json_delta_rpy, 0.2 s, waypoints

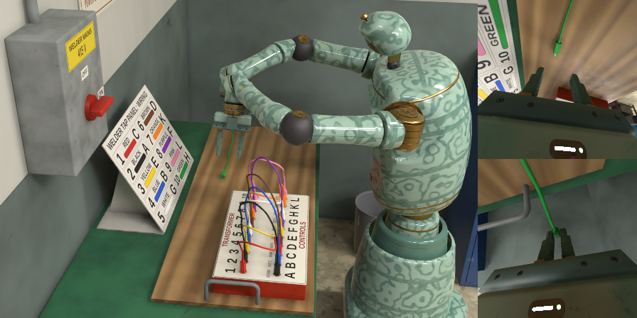R 640 -207 106, -2 -71 -71, 100 -2 -1, 14. L 622 198 103, 7 34 -94, -99 -6 -10, 52. Base. Camera 392 1849 993, 10 -87 -48, -99 -12 1

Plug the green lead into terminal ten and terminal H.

{"right": {"position": {"x": 0.0, "y": 0.0, "z": 0.3}, "rotation": {"roll": 0.1, "pitch": 0.0, "yaw": 0.0}, "grip": 0.00}, "left": {"position": {"x": 16.5, "y": -11.0, "z": -28.9}, "rotation": {"roll": 8.1, "pitch": 3.8, "yaw": -2.3}}, "base": {"forward": 0.0, "left": -0.2, "turn_left": 0.0}}
